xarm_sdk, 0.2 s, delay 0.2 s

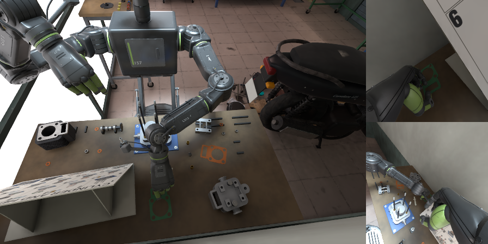R 429 -103 1140, -14 21 -97, 82 57 0, 11, tips 15 28 124, 16 64 126, 6 43 74, -10 40 66, -21 39 59. L 639 31 825, 6 -4 -100, -99 -10 -5, 7, tips 17 -31 106, 18 -63 108, 6 -43 74, -10 -40 66, -22 -39 60. Base. Camera 797 87 1498, -55 8 -83, 9 100 3
right.set_servo_cartesian([429.3, -103.4, 1140.4, 179.8, -14.6, 124.9])
right.set_gripper_position(96)
right.move_thumb(15.2, 27.9, 124.5)
right.move_index(15.6, 64.4, 125.5)
right.move_middle(5.8, 43.2, 74.5)
right.move_ring(-9.8, 40.0, 65.8)
right.move_little(-21.5, 38.8, 59.4)
left.set_servo_cartesian([639.4, 31.1, 824.8, -176.8, -2.5, -84.1])
left.set_gripper_position(59)
left.move_thumb(17.5, -31.4, 106.2)
left.move_index(18.1, -62.7, 107.7)
left.move_middle(6.4, -43.4, 73.9)
left.move_ring(-9.8, -40.4, 66.3)
left.move_little(-21.5, -39.0, 59.9)
base.move(0.0, 0.0, 0.0)

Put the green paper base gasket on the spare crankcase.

right.set_servo_cartesian([429.4, -103.5, 1140.4, 179.8, -14.5, 124.9])
right.set_gripper_position(95)
right.move_thumb(15.4, 27.9, 124.4)
right.move_index(15.5, 64.8, 125.6)
right.move_middle(5.7, 43.1, 74.4)
right.move_little(-21.3, 38.8, 59.5)
left.set_servo_cartesian([639.5, 32.7, 816.3, -176.9, -2.5, -84.5])
left.set_gripper_position(62)
left.move_thumb(17.5, -31.2, 106.3)
left.move_index(18.0, -62.9, 107.8)
left.move_middle(6.4, -44.0, 73.2)
left.move_little(-21.3, -39.0, 60.0)
base.move(-0.1, 0.0, 0.0)
